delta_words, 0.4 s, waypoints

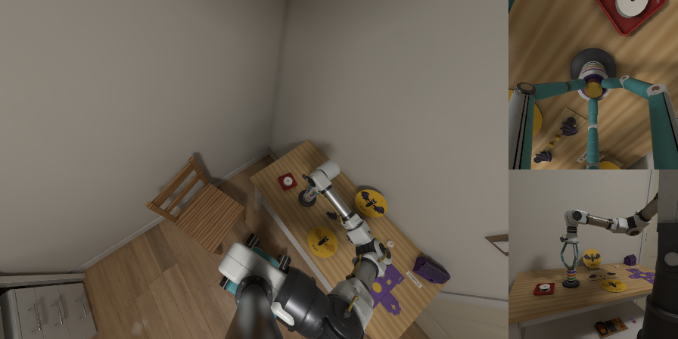R 327 1097 387, 0 100 0, 73 0 68, 28, tips 0 -19 199, 18 11 199, -18 10 199. Base. Camera 1213, 0 90 44, 100 0 0

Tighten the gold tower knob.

R up 38 near 1 open 45t500474501i521511500m480513500 B500500500
